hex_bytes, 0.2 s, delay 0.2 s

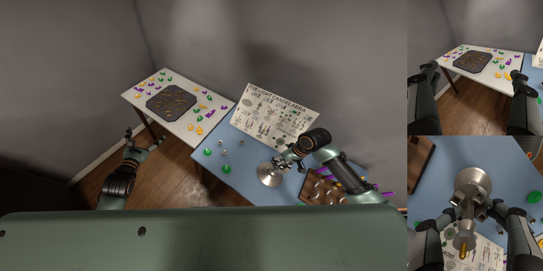R 382 638 239, 0 100 0, -100 0 -9, 42, tips 0 -34 146, 12 21 147, -12 29 147. L -253 505 325, 6 25 97, 98 17 -10, 126, tips 0 75 145, 12 -74 147, -12 -74 147. Base. Camera 1567, 0 84 54, 100 0 0

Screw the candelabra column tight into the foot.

7D87F57FE7F67E9CD1E398008947BA80078A7C88007997D87FF7FF805800800800000800800800800800800800800800800800800
